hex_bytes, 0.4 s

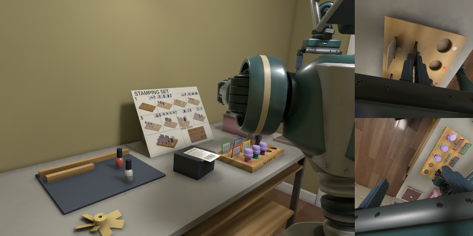R 500 35 890, 0 100 0, -100 0 9, 110. L 397 344 1085, 0 100 0, 71 0 -71, 5. Base. Camera 414, 1 24 97, 100 -5 0

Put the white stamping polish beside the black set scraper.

8008008008008008000007F37FA7BB800800800E14800800800
